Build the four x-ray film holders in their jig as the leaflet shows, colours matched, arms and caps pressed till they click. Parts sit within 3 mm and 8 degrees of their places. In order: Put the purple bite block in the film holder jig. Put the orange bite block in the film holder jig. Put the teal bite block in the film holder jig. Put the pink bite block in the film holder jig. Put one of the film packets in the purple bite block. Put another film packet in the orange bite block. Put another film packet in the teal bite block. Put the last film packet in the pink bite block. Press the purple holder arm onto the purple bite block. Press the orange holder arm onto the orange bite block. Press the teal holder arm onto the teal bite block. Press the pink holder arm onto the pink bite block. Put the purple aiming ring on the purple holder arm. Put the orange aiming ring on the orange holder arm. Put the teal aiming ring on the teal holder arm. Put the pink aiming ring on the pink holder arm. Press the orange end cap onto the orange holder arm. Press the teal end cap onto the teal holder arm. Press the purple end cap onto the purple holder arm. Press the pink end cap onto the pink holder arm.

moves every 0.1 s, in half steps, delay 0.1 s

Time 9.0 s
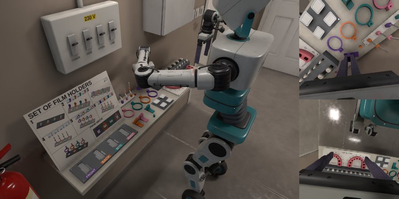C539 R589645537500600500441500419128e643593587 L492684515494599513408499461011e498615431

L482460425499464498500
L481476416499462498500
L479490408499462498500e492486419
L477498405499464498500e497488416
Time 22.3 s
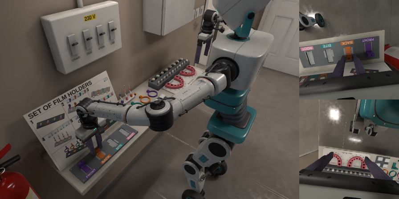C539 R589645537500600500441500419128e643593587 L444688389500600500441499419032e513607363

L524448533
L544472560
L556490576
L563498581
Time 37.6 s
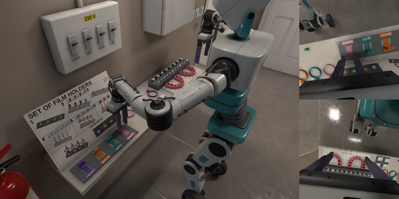C539 R589645537500600500441500419128e643593587 L471684426500600500433500426032e512608364

L535494544500534500500e487496517
L538500550500536500500
L539502551500536500500
L539504551499536498500
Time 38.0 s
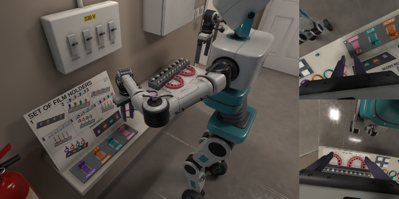C539 R589645537500600500441500419128e643593587 L479683437500600500416500446032e509608368

L538504550500534500500
L538506550502534499500
L538508550502536499500
L539506551500536500500
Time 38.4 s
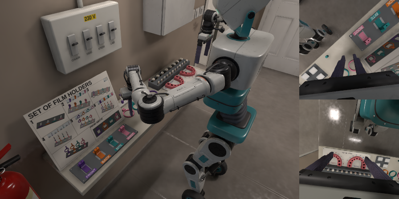C539 R589645537500600500441500419128e643593587 L488684448500600500404500470032e505610375

L539506551500534500508
L538506550500534500500
L538506550500536500500e481502543
L539506551500536500500e482504545
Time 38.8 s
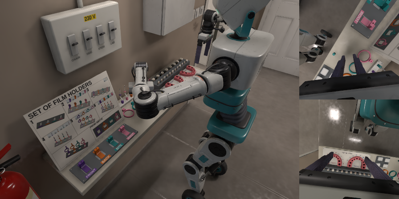C539 R589645537500600500441500419128e643593587 L496686459500600499400500497032e501612384

L539506551502534499500e486510547
L539508551502534499500
L538508550500534500500
L538506550500536500500
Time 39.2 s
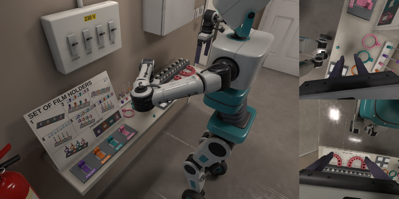C539 R589645537500600500441500419128e643593587 L505687470500600500403500523040e498615396

L538506550500536500500
L538506550500534500500
L538506550502534499500
L535506549502532499500
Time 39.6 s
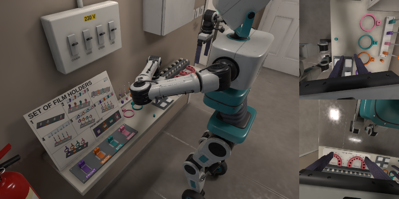C539 R589645537500600500441500419128e643593587 L513688481500600500413500548040e497617408

L528512537500524500500
L516520519500514500500
L504518507502506499500
L501510502
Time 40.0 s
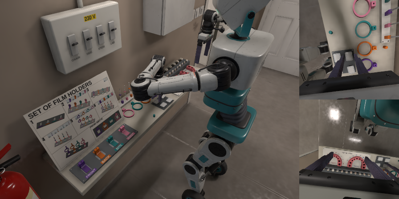C539 R589645537500600500441500419128e643593587 L517692486500600500419500559040e497619414

hold
hold
hold
L503504501
L503510501e499498503
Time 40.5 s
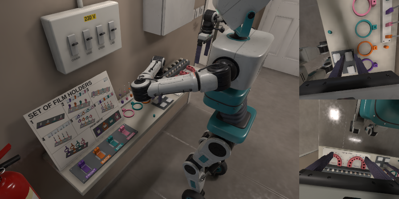C539 R589645537500600500441500419128e643593587 L517692486500600500419500559040e497620414

L501514502
L501512502
L502508499
hold
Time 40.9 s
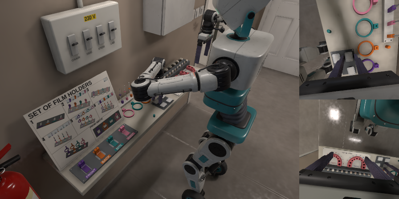C539 R589645537500600500441500419128e643593587 L517695487500600500419500559040e497620414

hold
L498500501500500500488
hold
L500500500
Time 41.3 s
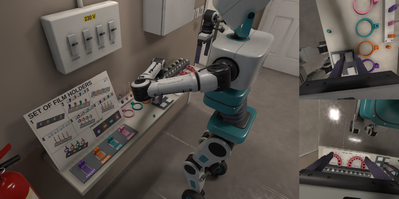C539 R589645537500600500441500419128e643593587 L517695487500600500419500559040e497620414

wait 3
L500500500500500500497
hold
hold
L501486497
L498474489500496500500
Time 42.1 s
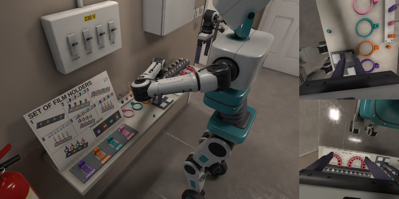C539 R589645537500600500441500419128e643593587 L517695486500600500419500559030e497620414

L492470458500486500500
L488476424500476500500
R499500498 L483484403500470500500
L481492395500468500500
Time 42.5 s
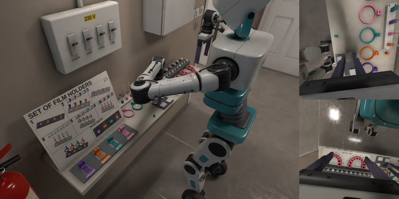C539 R589645537500600500441500419128e643593587 L515689475500600501412500548030e498616399

L482498393499468498500
L482500393499468498500
L475500397497466499500
L465500400497466499500
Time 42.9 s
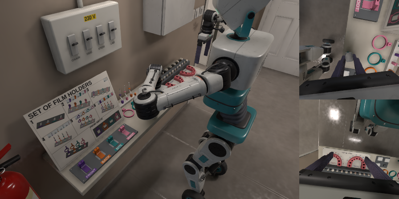C539 R589645537500600500441500419128e643593587 L511688451500600501403500525030e506612374

L454500404499468498500
L442502409500468500500
L431500417498468501500
L427500422498468501500
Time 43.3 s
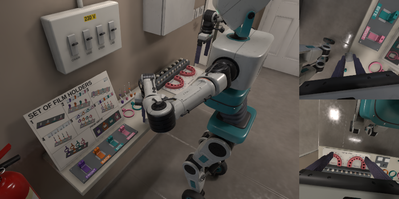C539 R589645537500600500441500419128e643593587 L500688431500600501400500500030e518606358

L425502423498468501500
L424502421498468501500
L424502421500468500500
L426504420500468500500
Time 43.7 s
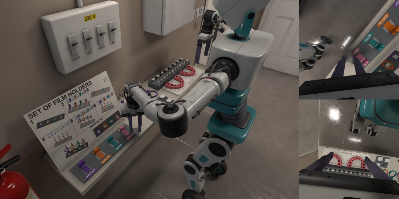C539 R589645537500600500441500419128e643593587 L484689414500600500403501476030e524603352

L425506423498468501500
L425504423498468501500
L425504423498468501500
L424504421499466503500
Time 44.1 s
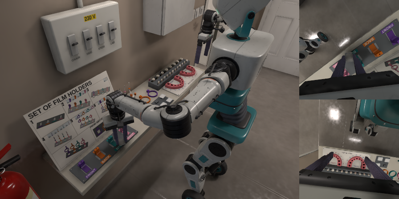C539 R589645537500600500441500419128e643593587 L467690396501600500412501453030e524603352

L424504421499468503500
L425504423498468501500
L425506423498468501500
L426506425498468501500e463510536
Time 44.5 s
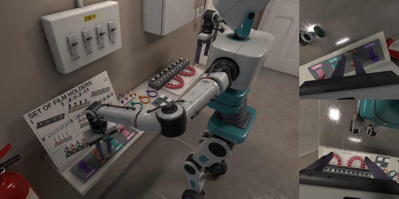C539 R589645537500600500441500419128e643593587 L451690379501600501426501432030e519606357

L437508435498472501500e461510544
L447508448499478503500e465516543
L470518469498488501500
L490520490
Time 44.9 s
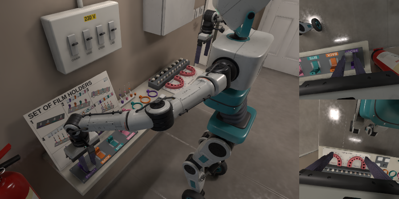C539 R589645537500600500441500419128e643593587 L439692366501600501441502419030e511609366

L497514499
hold
hold
hold
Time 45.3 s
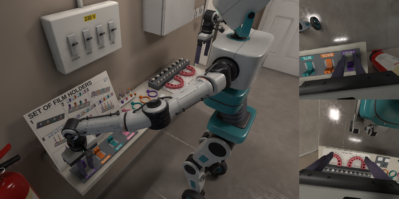C539 R589645537500600500441500419128e643593587 L438695365501600500441501419030e511610367

L498502504
L494504506
L492504507
L491500505
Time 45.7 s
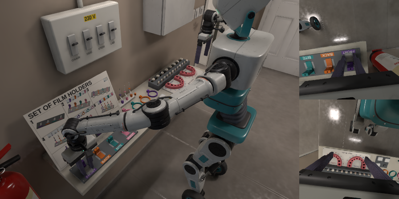C539 R589645537500600500441500419128e643593587 L437695366500600500441501419030e510610368

L491500508
L492500507
L495500503
hold
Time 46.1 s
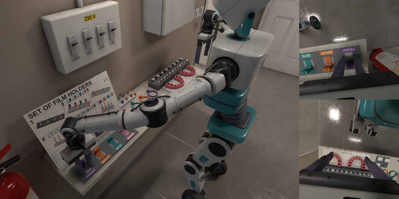C539 R589645537500600500441500419128e643593587 L436695367501600500441500419030e508611370

hold
hold
L501500502501500502510
hold
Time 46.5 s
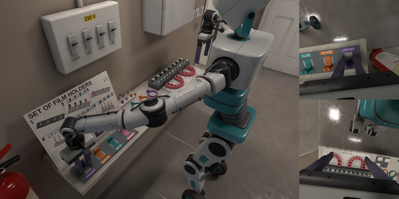C539 R589645537500600500441500419128e643593587 L436695367500600500441500419030e509611370

L498500501500500500500
hold
L502492499
L502480496
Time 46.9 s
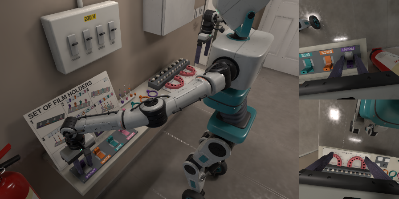C539 R589645537500600500441500419128e643593587 L436695367500600500441500419040e509611370

L510468506
L527460523
L544464544
L559482565
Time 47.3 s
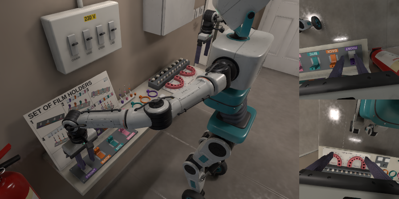C539 R589645537500600500441500419128e643593587 L441687372500600500441500419040e514606362

L565496580
L566502582
L568502581
L568502581
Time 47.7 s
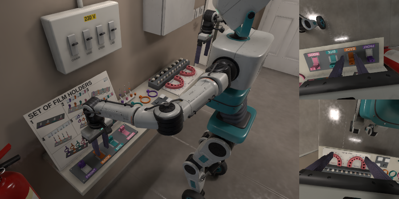C539 R589645537500600500441500419128e643593587 L455687390499600500441499419040e521604355

L567502584
L567502584
L569502583
L568500581
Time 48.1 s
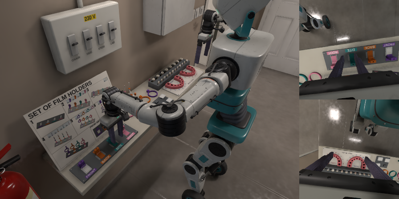C539 R589645537500600500441500419128e643593587 L470687408499600500441499419040e521604355

L566500582
L566502582
L568504581
L568502581e467510535
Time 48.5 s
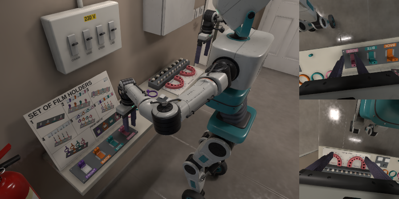C539 R589645537500600500441500419128e643593587 L485687426500600500441500419040e517606359

L566502582e464508542
L566502582
L568504581501500497510
L565504580
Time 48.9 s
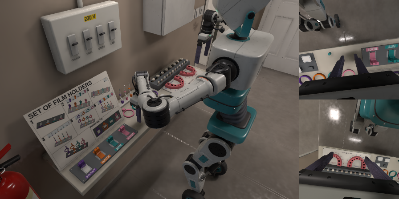C539 R589645537500600500441500419128e643593587 L499688444500600500441500419040e508609370

L566504582
L566502582
L568502581e467518591
L568502581e472516595
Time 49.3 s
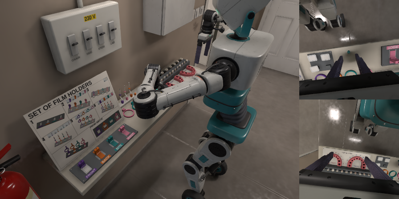C539 R589645537500600500441500419128e643593587 L514688462500600500441500419050e500614388

L564502578e480518597
L560504576
L548510558
L525518532
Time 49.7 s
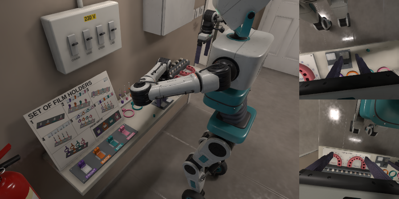C539 R589646537500600500441500419128e643593587 L526690477500600500441500419050e497618408

L509518511
L502510503
hold
hold
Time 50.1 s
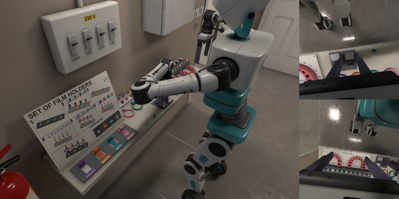C539 R589645537500600500441500419128e643593587 L527692479501600500441500419050e497620410

hold
L499506498
L499512498501500502500
L499514498
L502512499
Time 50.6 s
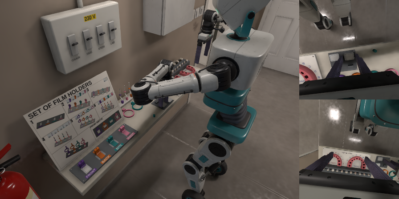C539 R589645537500600500441500419128e643593587 L527694479500600501441500419050e498621409

L500508500
hold
L500500500
L500500500500500500488
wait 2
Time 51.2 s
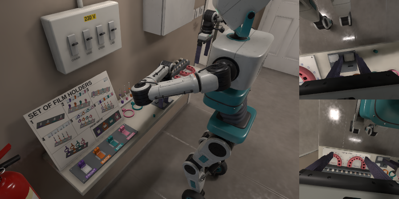C539 R589645537500600500441500419128e643593587 L527695479500600501441500419050e498621409

hold
hold
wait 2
L500498500500500500497
hold
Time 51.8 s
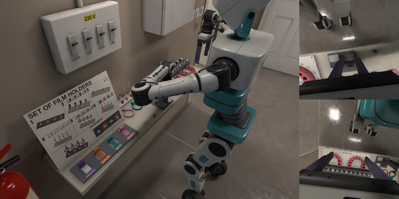C539 R589645537500600500441500419128e643593587 L527695479500600501441500419040e498621409

L500500500
hold
L500498500
L498488497
L492478491
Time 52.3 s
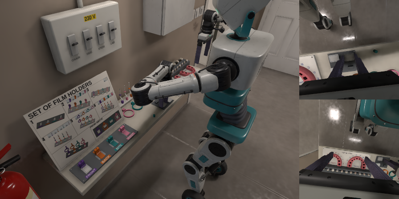C539 R589645537500600500441500419128e643593587 L527694478500600501441500419040e498621409

L472478468
L451484440
L440488424
L435490420
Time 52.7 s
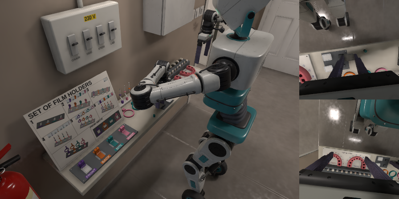C539 R589645537500600500441500419128e643593587 L518690467500600501441501419040e499617394

L435490420e526470409
L435492420e530468413
L432494419
L432498419
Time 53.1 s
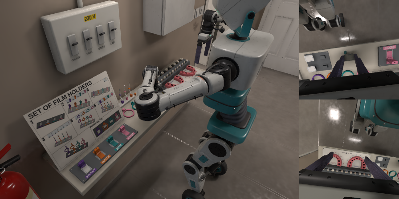C539 R589645537500600500441500419128e643593587 L504688449500600501441501419040e506610374

L432500419
L434500418
L434500418
L434500418
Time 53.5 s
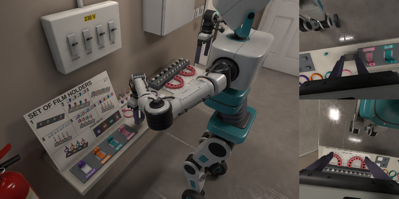C539 R589645537500600500441500419128e643593587 L489688431500600501441501419040e515607361

L432500419
L432500419
L432502419
L434504418
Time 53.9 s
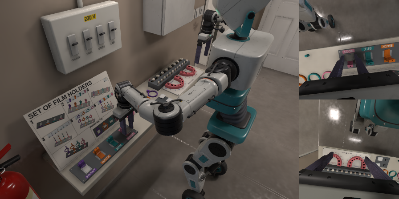C539 R589645537500600500441500419128e643593587 L474688413501600501441501419040e520604356

L432504419
L432506419
L434510418
L436510422
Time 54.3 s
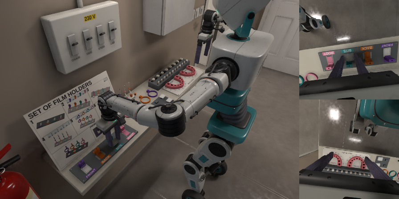C539 R589645537500600500441500419128e643593587 L460690395501600501441501419040e521604355

L445512433
L455516447
L474520471
L491520492
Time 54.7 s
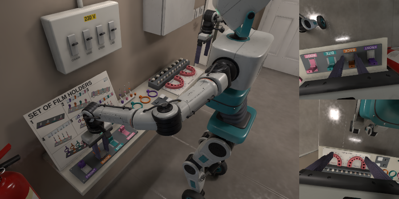C539 R589645537500600500441500419128e643593587 L450693384500600501441501419040e518606358

L500512500
hold
hold
L498504501
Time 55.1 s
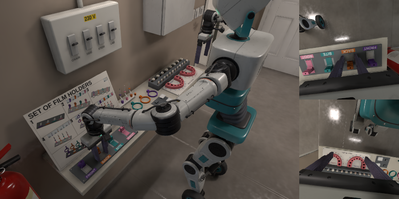C539 R589645537500600500441500419128e643593587 L450695384500600501441501419040e518606358

L495506503
L494504506
L492500507
L492500507e489498509
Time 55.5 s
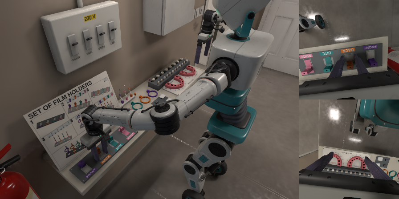C539 R589645537500600500441500419128e643593587 L449695385500600501441500419040e517607359

L492500507e489494509
Le494498506
hold
L500500500
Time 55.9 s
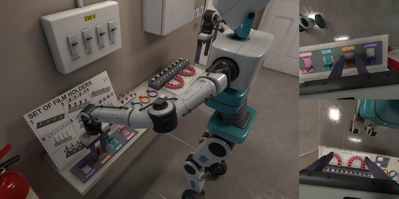C539 R589645537500600500441500419128e643593587 L448695386500600500441500419040e516607360

hold
L500500500500500500510
hold
hold
hold
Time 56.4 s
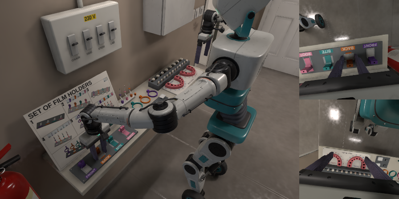C539 R589645537500600500441500419128e643593587 L448695386500600501441500419050e516607360

L500498500
L502486499
L505470501
L524462514
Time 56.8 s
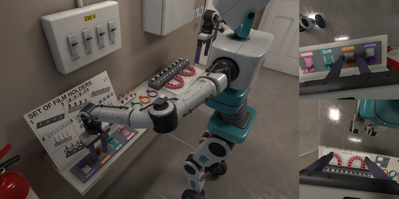C539 R589645537500600500441500419128e643593587 L448692386500600501441500419050e517606359

L545462534
L562474554
L576492567
L582502573
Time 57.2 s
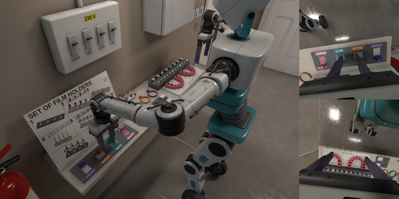C539 R589645537500600500441500419128e643593587 L461687396499600500441500419050e522603354

L580502574
L580500574501498497500
L583500575
L583502575
